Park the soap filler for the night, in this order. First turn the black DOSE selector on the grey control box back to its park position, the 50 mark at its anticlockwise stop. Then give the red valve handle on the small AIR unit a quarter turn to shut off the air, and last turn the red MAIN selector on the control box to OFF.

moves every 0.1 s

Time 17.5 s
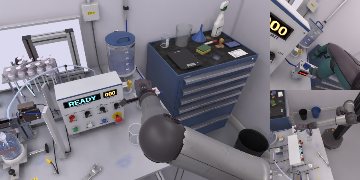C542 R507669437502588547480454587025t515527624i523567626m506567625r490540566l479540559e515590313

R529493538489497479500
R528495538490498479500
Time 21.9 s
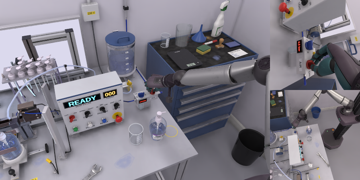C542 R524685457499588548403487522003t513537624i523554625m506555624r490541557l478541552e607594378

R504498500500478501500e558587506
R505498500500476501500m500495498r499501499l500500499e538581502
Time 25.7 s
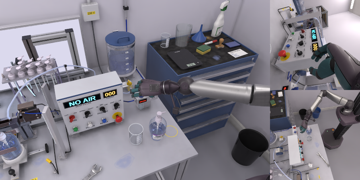C542 R501664423450567555413461469024t515527624i524567625m506566625r490541565l479539559e633623375

R451502452506504512500
R450504454506504513500r500499501
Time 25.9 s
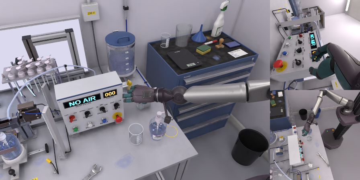C542 R492664415447562558415456469024t515527624i524567625m506566625r490540565l479539559e626615378

R450507457506504513500e442476514
R449509459506505513500e440497514
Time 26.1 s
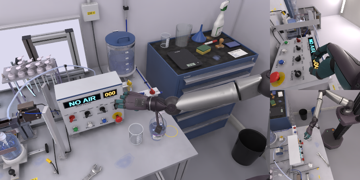C542 R483665408444556561418451470024t515527624i524567625m506566625r490540566l479539559e617609380

R448512462505505512500e439516513
R447514463505505512500e438529511
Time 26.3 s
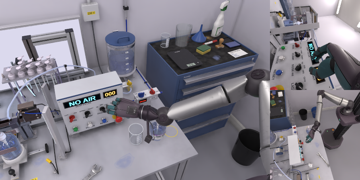C542 R474667402442550565421446471024t515527624i524567625m506566625r490540566l479539559e606610382

R446517466505505512500e439542508
R445519468506505512500e437549504
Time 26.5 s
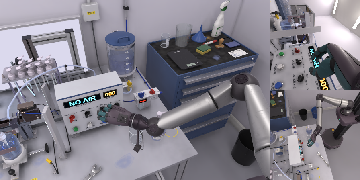C542 R464670396441543568424441471024t515527624i524567625m506566625r490540566l479539559e596617384

R444522471506505512500e438553497
R444523475506504512500e437554490
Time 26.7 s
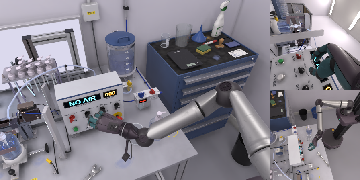C542 R454674392440537571428437471024t515527624i524567625m506566625r490540566l479539559e585626384

R447523481506504513500e440552484
R453522487506504513500e446548480
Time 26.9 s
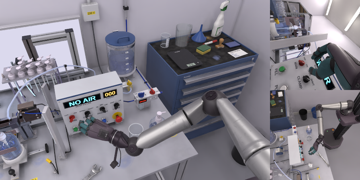C542 R445678389439530573432433471024t515527624i524567625m506566625r490540566l479539559e574635382

R464518495505504511500e456539480
R475513500504503509500
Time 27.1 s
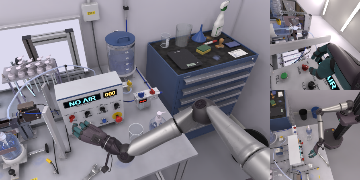C542 R438681388439524576435430470024t515527624i524567625m506566625r490540566l479539559e566642378

R487506502
hold
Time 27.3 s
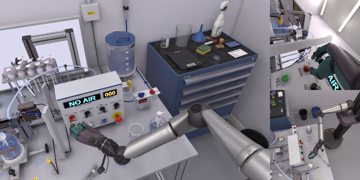C542 R436682389439521577437428470024t515527624i524567625m506566625r490540566l479539559e562645376

hold
R502499500
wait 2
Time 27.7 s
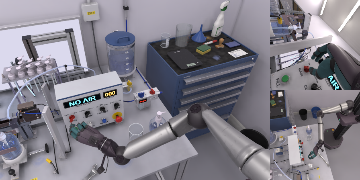C542 R436682389439521576437428470024t515527624i524567625m506566625r490540566l479539559e562646376

hold
hold
R501498500
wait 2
R494500511500501500500
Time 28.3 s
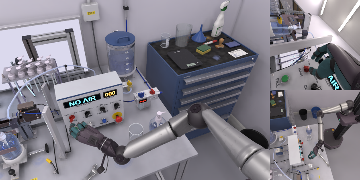C542 R436682389439521576437428470024t515527624i524567625m506566625r490540566l479539559e562645376

R488502522
R483503530
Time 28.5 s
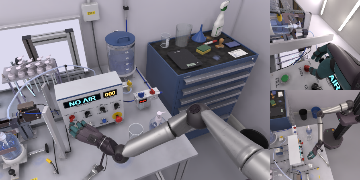C542 R434682392440521577437428470024t515527624i524567625m506566625r490540566l479539559e560645375

R483503530t500503500i500495500m500496500
R487502524
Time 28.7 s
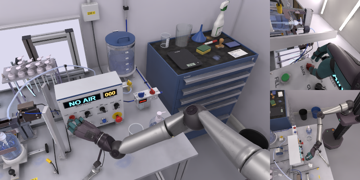C542 R430683398440521577437428470023t515528624i524566625m506566625r490540566l479539559e557645374

R492500516i500495500m500496500
R497499508t500503500i500495500m500496500e496505497
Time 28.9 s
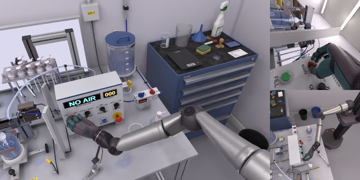C542 R428683401440521577437428470017t515530624i524562625m506562625r490540566l479539559e555645373

Ri500495500m500496500e500505499
Rt500503500i500495500m500496500
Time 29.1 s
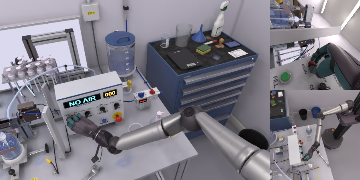C542 R428683402440521577437428470013t515532624i524559625m506560625r490540566l479539559e555646373

R502499499501500499500t500503501i500495500m500496501
R501499499507498492500i500495500m500501500
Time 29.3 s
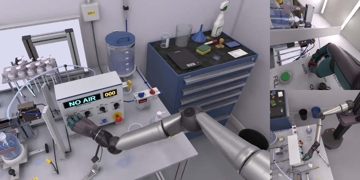C542 R428683402440521577437428470009t515533624i524557626m506558625r490540566l479539559e555646373

R501499500514496483500t500504501i500500499
R501499500521493474500t500506500
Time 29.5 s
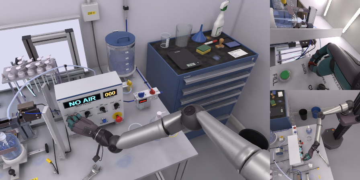C542 R428683402440520577432436464008t515534625i524556626m506559625r490540566l479539559e555643374

R502499500525492468500t500502499i499496499m500499500
R502499500528490465500t500508497i499492499m500496499r500500499l500500499
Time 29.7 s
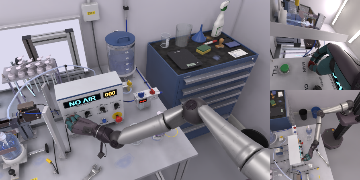C542 R428683402440520577424454453010t516535626i524559626m506560625r490540566l479539559e556636375

R502499500529490463500t500509497r500501498l500500498
R502500501529490463500r500500497l500500497e485442491
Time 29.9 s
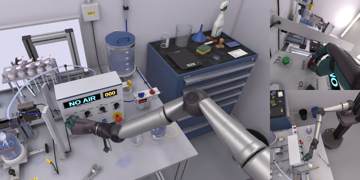C542 R428683402440520577420480443006t514536624i525557627m506557624r490540565l479539558e554626375

R501499501528490463500i498492497m500498499r500500497
R501499500528490463500
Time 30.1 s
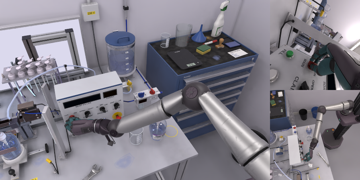C542 R428683402440520577422508437004t514537624i525556626m506558625r490540563l479539557e551616373

R501499500528491463500t502508497i498492497m500495498r500501498l500501498
R501499500529491463500t503510496r500501498
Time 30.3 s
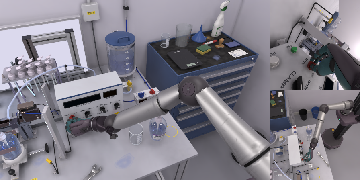C542 R428684402439520577431534437004t514537624i525555626m506558625r490540562l478540556e545605367

R501498501528491464500
R502498501524492469500t503513496i498492497m499495497r500501498l501501498
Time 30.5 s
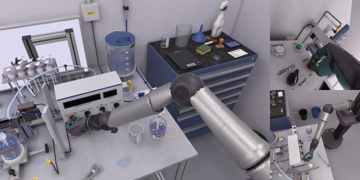C542 R428684402439520577444559441004t514537624i525554626m507557625r490541561l478540555e537597358

R502497501518495476500t504514496m499494497r500501497
R502497502511497486500i497491497m499494497l500501498
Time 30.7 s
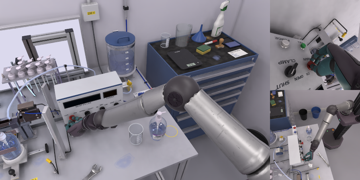C542 R428684402439520577457573447004t515537624i525556626m506556624r490542559l479541553e531593350

R502497501505499493500t502515495i497488496m500494497r500501498l500500498
R502498502
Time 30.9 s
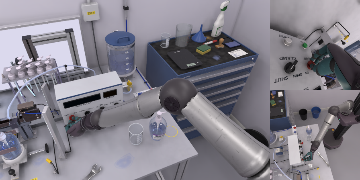C542 R428683402440520577462578450004t516538624i525557627m506556624r490542558l478542552e530592347

hold
Rt500514495i496486495r499501499
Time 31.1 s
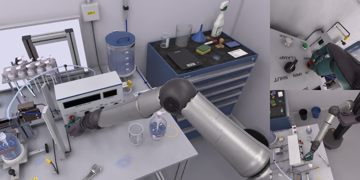C542 R428683402440521577463578450003t516538624i525557627m506556624r490543557l478541552e529592347

R502499499
hold
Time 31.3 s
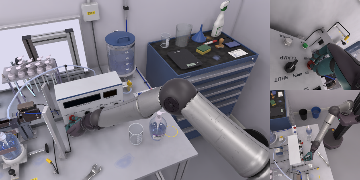C542 R428683402440521577463578450004t516538624i524557627m506556624r490543557l478541551e529592347

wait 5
Rt499514495r500500499l500501499
Rt499513495i498487495
R502499500499500502500t500506498i499494498m500497499
